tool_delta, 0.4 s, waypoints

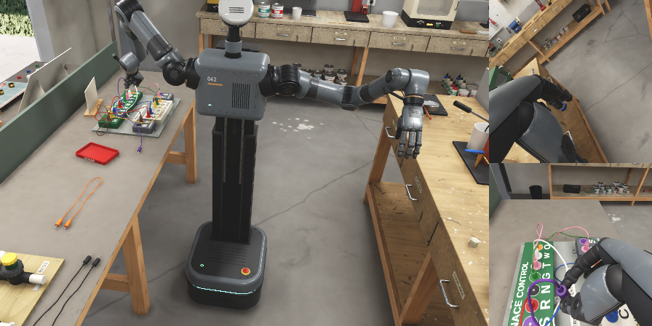R -562 860 1933, -49 86 16, 51 13 85, 0, tips 14 34 123, 24 57 124, 6 45 64, -13 42 57. L 571 698 1171, 0 100 0, 13 0 99, 96, tips 17 13 122, 29 -106 123, 6 -107 125, -18 -107 121. Base. Camera 1057, 3 56 83, 100 -5 0

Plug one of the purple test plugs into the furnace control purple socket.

R506503524505511494499t506512496i499488495m500500500r500501500 L501498500500500500500 B500500500
